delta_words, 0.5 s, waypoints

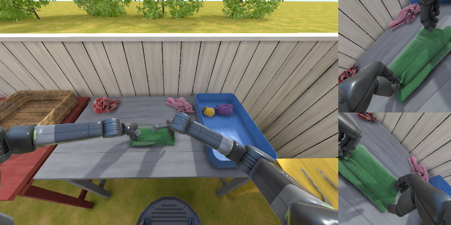R 11 546 367, 1 100 -7, -21 7 98, 44, tips 15 18 125, 21 76 125, 4 77 125, -12 77 121, -28 79 109. L -199 572 363, -1 100 -6, -21 -6 -98, 0, tips 16 -38 125, 21 -51 126, 3 -49 125, -13 -47 122, -28 -49 110. Base. Head 0 43. Camera 1386, 0 71 70, 100 0 0

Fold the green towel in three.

R right 0t500500500i500499500m500500500r500500500l500500500 L up 20 near 6t504464481i497522490m502508495r500499500l500500500 B500500500
